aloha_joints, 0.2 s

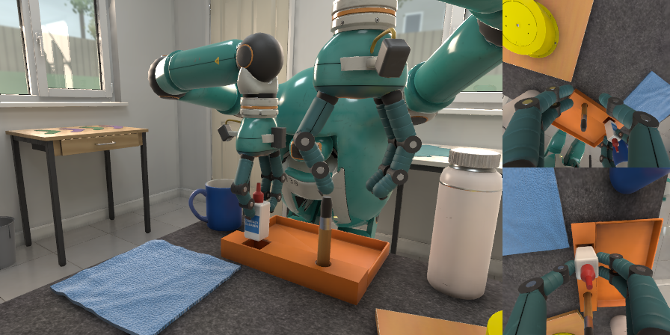R joints 128 31 -76 80 98 -93 -99, 512 64 99, -1 -1 -100, -100 6 1, 27, tips 0 -22 145, 12 22 147, -12 22 146. L joints 140 64 -97 70 -68 93 -25, 620 243 190, 0 1 -100, 52 -86 -1, 37, tips 0 28 145, 12 -27 146, -12 -27 146. Torso joints 317. Base. Camera 966 331 273, -83 -51 -20, -53 85 1
[2.451, 1.121, -1.699, 1.229, -1.182, 1.630, -0.435, 0.30, 0.000, 0.028, 0.145, 0.012, -0.027, 0.146, -0.012, -0.027, 0.146, 2.232, 0.534, -1.321, 1.391, 1.714, -1.624, -1.732, 0.21, 0.000, -0.022, 0.145, 0.012, 0.022, 0.147, -0.012, 0.022, 0.146, 0.317, 0.000, 0.000, 0.000]

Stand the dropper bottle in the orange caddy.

[2.451, 1.121, -1.699, 1.229, -1.182, 1.630, -0.435, 0.30, 0.000, 0.028, 0.145, 0.012, -0.027, 0.147, -0.012, -0.027, 0.147, 2.226, 0.514, -1.317, 1.336, 1.736, -1.646, -1.767, 0.10, 0.000, -0.008, 0.141, 0.012, 0.011, 0.144, -0.012, 0.013, 0.144, 0.317, 0.000, 0.000, 0.000]
